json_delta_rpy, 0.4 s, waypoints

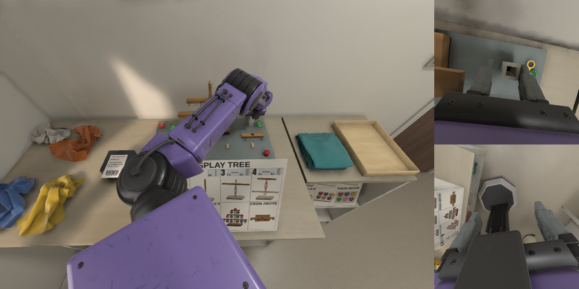R 385 -176 391, 0 0 -100, 0 -100 0, 94. L 625 554 72, 21 36 -91, 87 -50 0, 44. Base. Head 57 52. Camera 91 65 710, 34 52 -78, 84 -54 0

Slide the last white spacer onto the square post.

{"right": {"position": {"x": -0.2, "y": -1.0, "z": -0.1}}, "left": {"position": {"x": 0.3, "y": 0.0, "z": -6.5}, "rotation": {"roll": 0.0, "pitch": -0.2, "yaw": -0.1}}}
